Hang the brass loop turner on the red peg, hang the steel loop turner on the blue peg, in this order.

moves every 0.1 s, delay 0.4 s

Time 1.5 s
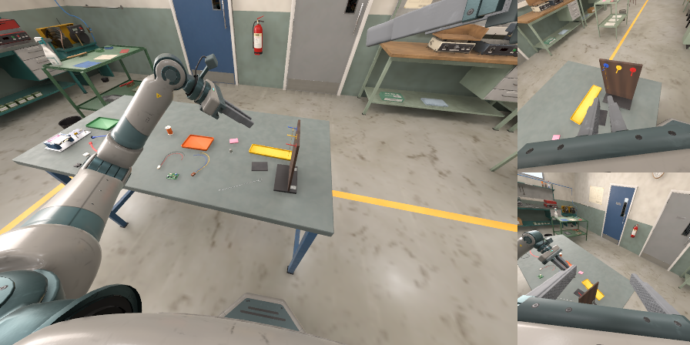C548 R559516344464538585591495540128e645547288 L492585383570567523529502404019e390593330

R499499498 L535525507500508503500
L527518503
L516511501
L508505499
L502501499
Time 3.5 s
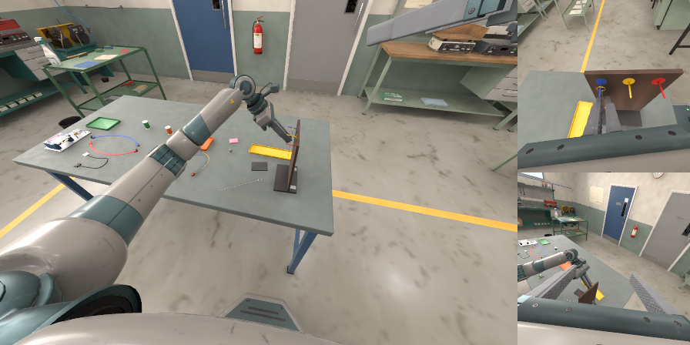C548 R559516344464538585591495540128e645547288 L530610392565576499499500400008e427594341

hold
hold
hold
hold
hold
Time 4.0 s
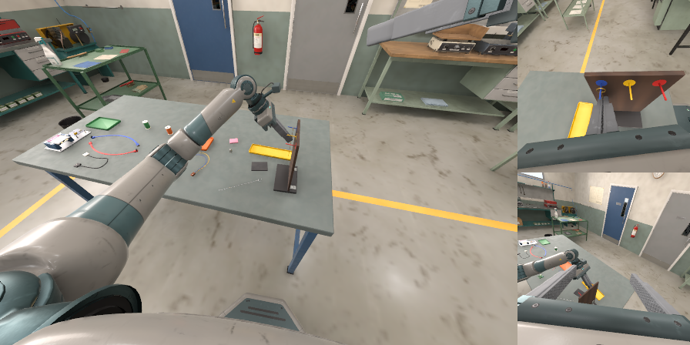C548 R559516344464538585591495540128e645547288 L531610392565576499499500400001e428594342

hold
L498498498
hold
hold
L498499498
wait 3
L496496500
L492493501
L484492502
L478493501
L477495491
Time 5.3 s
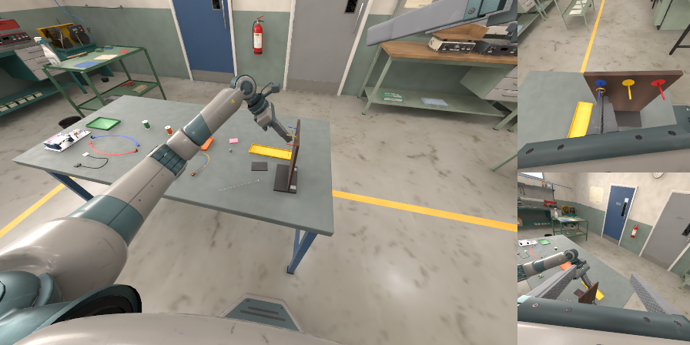C548 R559516344464538585591495541128e645547288 L530610391565576499499500400001e427594342

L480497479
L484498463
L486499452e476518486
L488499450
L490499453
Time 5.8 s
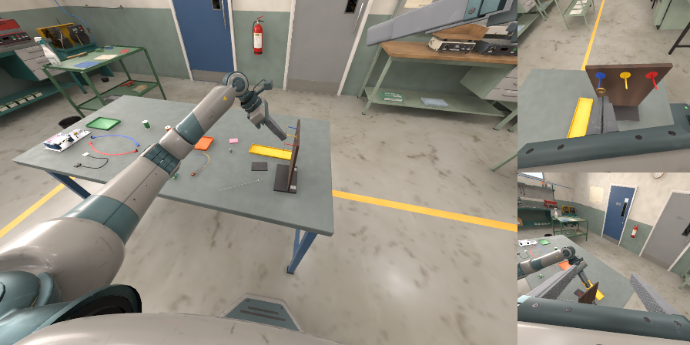C548 R559516344464538585591495541128e645547288 L524607391565576499499500400001e423594341

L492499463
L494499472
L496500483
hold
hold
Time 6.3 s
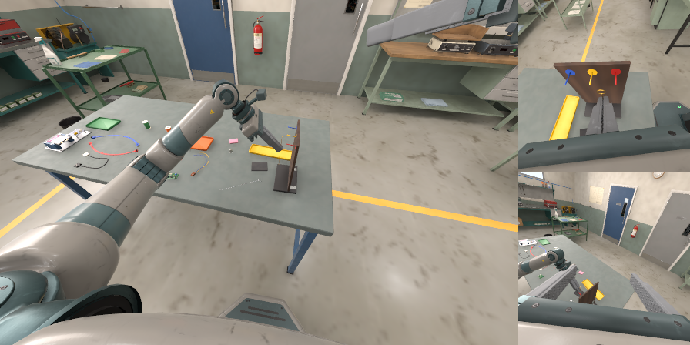C548 R559516344464538585591495541128e645547288 L519607373565576500500501400001e413600336

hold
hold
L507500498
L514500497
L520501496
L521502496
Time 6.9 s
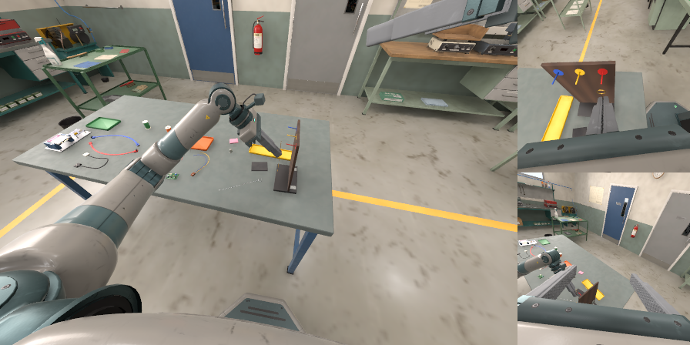C548 R559516344464538585591495541128e645547288 L518608368565576499499500400001e410602334

L518504496
L513505497
hold
L502501498
hold
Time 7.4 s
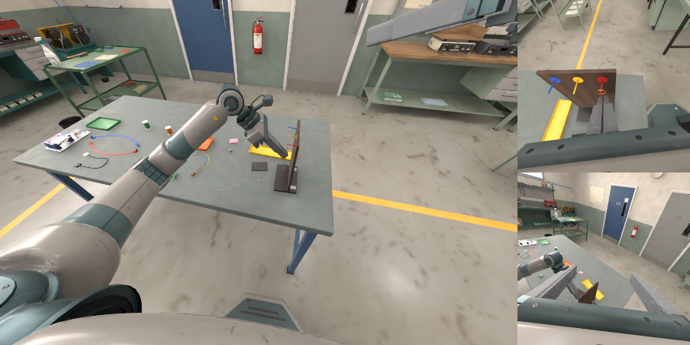C548 R559516344464538585591495540128e645547288 L523608367565576499499500400001e414602336

hold
hold
L499499499500500500515
hold
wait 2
L497499499
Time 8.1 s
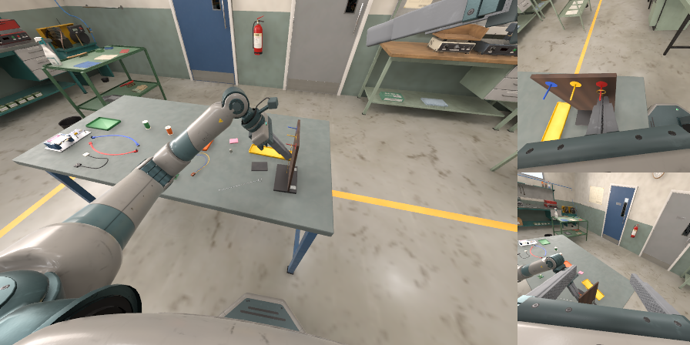C548 R559516344464538585591495541128e645547288 L527610366565576499499500400001e417603336

L487498501
L474499503500499501500
L464505505499497506500
L459514505498495512500
L460521504498494518500
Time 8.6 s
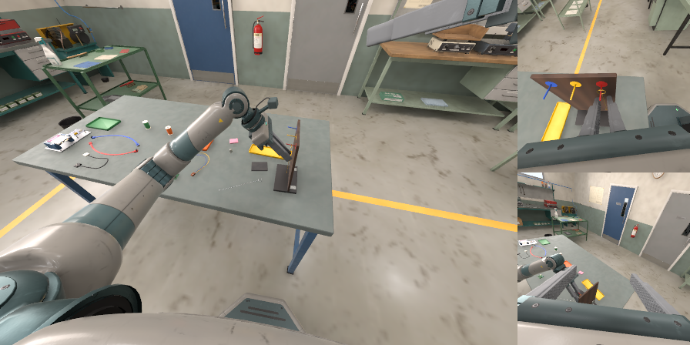C548 R559516344464538585591495540128e645547288 L527610366565576499499500400016e417602336

L462526502497493521493
L464528502497492522500
L465528501497492522500
L465528501497492522500e500482508
L465527501496492523500e500479509
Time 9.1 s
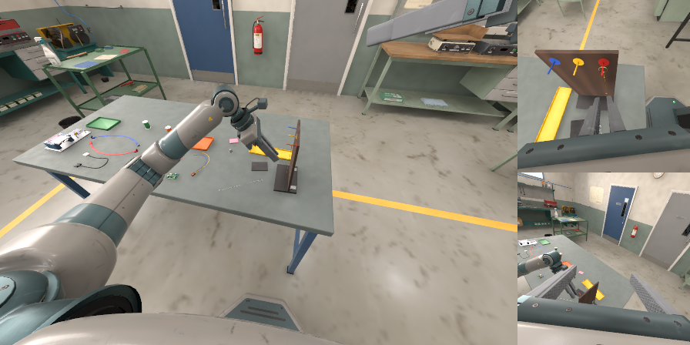C548 R559516344464538585591495541128e646547288 L514613368557582501504498400016e409600335

L464526501496492523500e499472511
L464526501497492523500e499469511
L464525501497492522500e499464512
L464525501497492522500e503464512
L467525500497492520500e505470510
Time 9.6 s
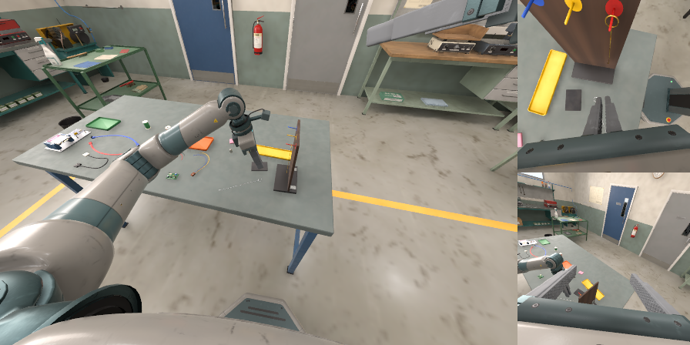C548 R559516344464538585591495540128e645547288 L499625369528596501516496401008e408593338

L472526500498493517500e508479508
L481524500498496512500e508490505
L489521500
L495514500
hold
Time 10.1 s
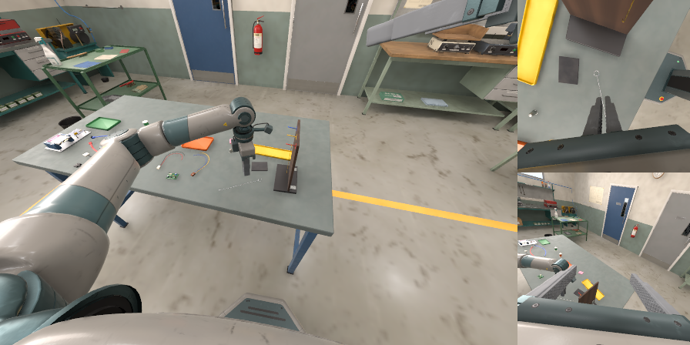C548 R559516344464538585591495540128e645547288 L485637370497600498528499404008e408580342

hold
hold
hold
hold
L499499499500499500500
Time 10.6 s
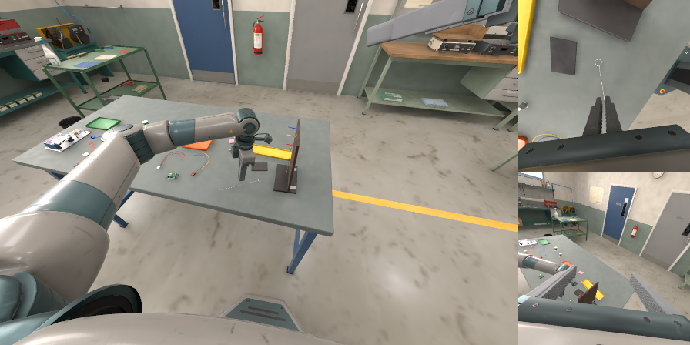C548 R559516344464538585591495540128e645547288 L480645370486599495532500405008e409578343

L500499499
hold
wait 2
L499510499
L499521499500501500500
L499526498
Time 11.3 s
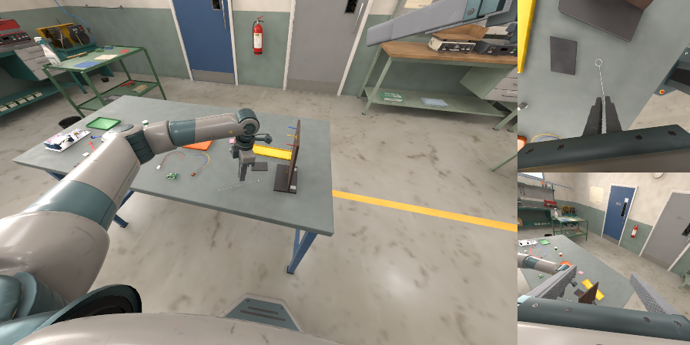C548 R559516344464538585591495541128e645547288 L480645370486599495532500405008e410578343

L499523499
L500517499
L500512499
L500507499
L499503499
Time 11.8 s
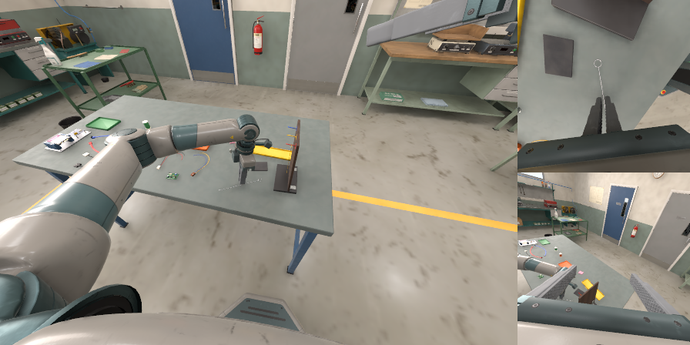C548 R559516344464538585591495540128e645547288 L480651370486599495532500405008e410581342

hold
L499501499500500500497
hold
hold
hold
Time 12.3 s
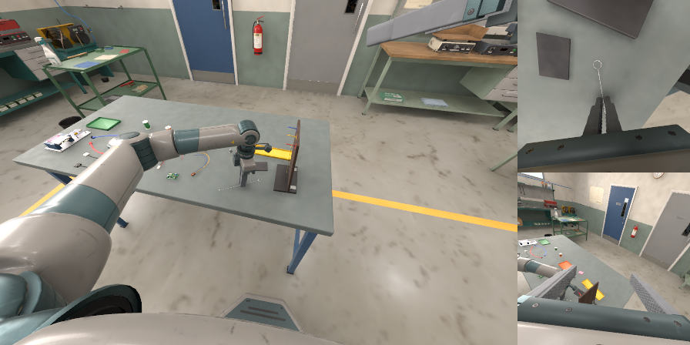C548 R559516344464538585591495541128e645547288 L480655370486599495532500405008e410583342

L499499499
L498496499500500501500
L495495497499500503500
L491494496498500507500
L486496494497500510500e511493505
L483497494496500512500e514484508
L481498493496500513500e515480509
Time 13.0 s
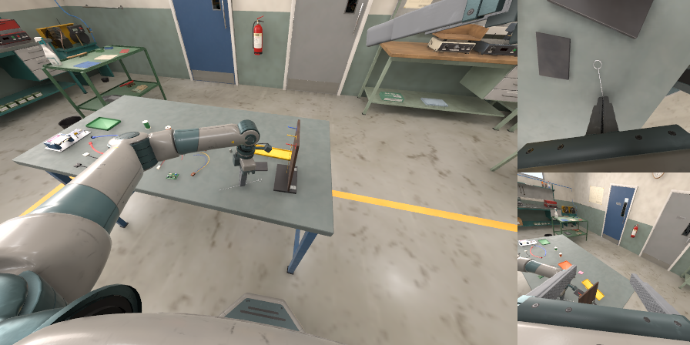C548 R559516344464538585591495540128e645547288 L480655370485599495532500405001e410583342

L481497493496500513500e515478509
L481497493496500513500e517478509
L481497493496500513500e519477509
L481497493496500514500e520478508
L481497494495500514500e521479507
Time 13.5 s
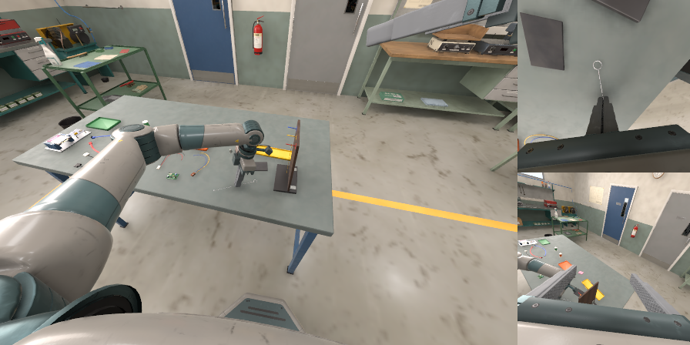C548 R559516344464538585591495540128e645547288 L475654368473596491532500405001e414578344

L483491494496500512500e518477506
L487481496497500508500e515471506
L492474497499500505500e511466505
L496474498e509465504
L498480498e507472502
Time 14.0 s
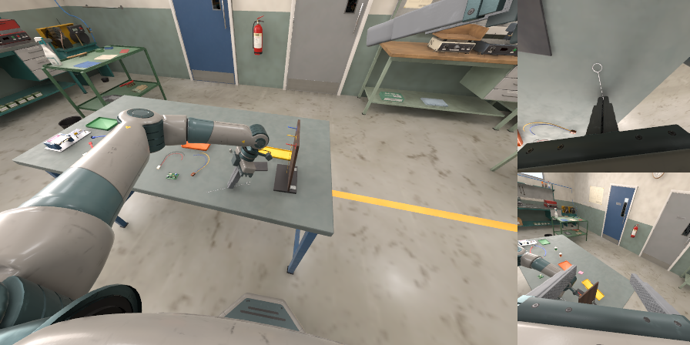C548 R559516344464538585591495540128e645547288 L466653365453587485531500405001e421569348

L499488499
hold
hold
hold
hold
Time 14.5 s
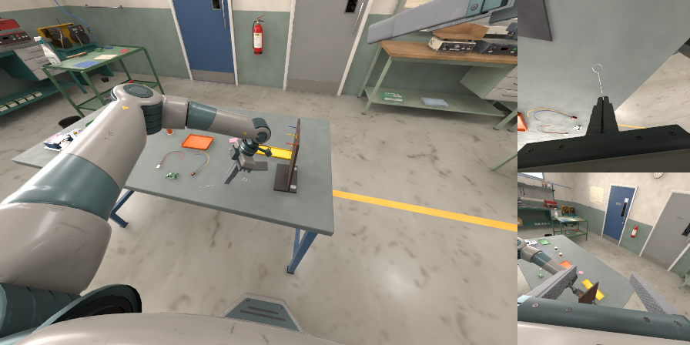C548 R559516344464538585591495541128e645547288 L464644364448584484531501405001e424555349

L504496502500501496500
L509493505500502491500
L515489509501503485500
L519487511501504481500
L522485513502504478500
L524483514502505476500
